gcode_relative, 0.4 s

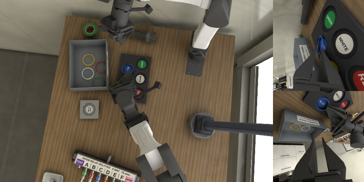R 369 -232 169, 17 58 -79, -85 49 18, 18. L 325 -149 32, 44 -77 -46, -24 39 -89, 13. Camera 254 63 947, 3 -16 -99, -98 -19 0

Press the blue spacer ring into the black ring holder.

T2 G91 G1 X1.2 Y-0.8 Z-4.1 A0.2 B0.1 C0.1 S22.3
